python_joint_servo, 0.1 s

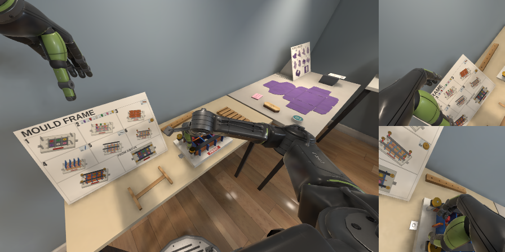R joints 64 41 -68 119 40 -90 69, 480 -133 92, -1 0 -100, 100 -1 -1, 38, tips 23 20 124, 23 73 126, 7 74 126, -10 40 66, -21 39 60. L joints 124 36 -77 101 90 -102 64, 443 128 424, 0 0 -100, -100 0 0, 96, tips 15 12 123, 21 -106 124, 4 -106 125, -13 -107 122, -28 -104 102. Torso joints 356. Base. Camera 102 -23 551, 70 -22 -68, -29 -96 0
right.servo_j([1.113, 0.723, -1.184, 2.071, 0.702, -1.570, 1.200])
right.gripper.move(0.038)
right.move_thumb(0.023, 0.020, 0.124)
right.move_index(0.023, 0.073, 0.126)
right.move_middle(0.007, 0.074, 0.126)
right.move_ring(-0.010, 0.040, 0.066)
right.move_little(-0.021, 0.039, 0.060)
left.servo_j([2.167, 0.635, -1.344, 1.762, 1.569, -1.773, 1.123])
left.gripper.move(0.096)
left.move_thumb(0.015, 0.012, 0.123)
left.move_index(0.021, -0.106, 0.124)
left.move_middle(0.004, -0.106, 0.125)
left.move_ring(-0.013, -0.107, 0.122)
left.move_little(-0.028, -0.104, 0.102)
torso.move(0.356)
base.move(0.000, 0.000, 0.000)

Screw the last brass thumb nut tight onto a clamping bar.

right.servo_j([1.100, 0.772, -1.173, 2.097, 0.710, -1.552, 1.184])
right.gripper.move(0.036)
right.move_thumb(0.014, 0.023, 0.124)
left.servo_j([2.168, 0.635, -1.343, 1.763, 1.570, -1.775, 1.125])
